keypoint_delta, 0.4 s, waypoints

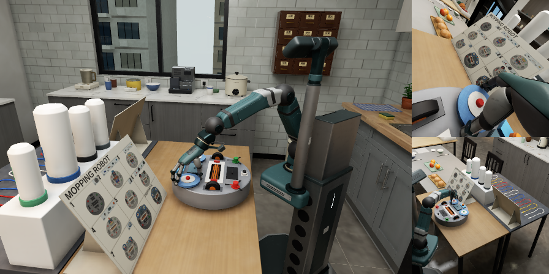R -58 541 897, -1 100 -4, -91 -3 -42, 90, tips 16 -4 125, 25 102 126, 6 101 125. Base. Camera 1495, 1 37 93, 100 -2 0

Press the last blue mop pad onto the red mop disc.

R499497499507499505496502500t499495500i500502500m500504501 B500500500
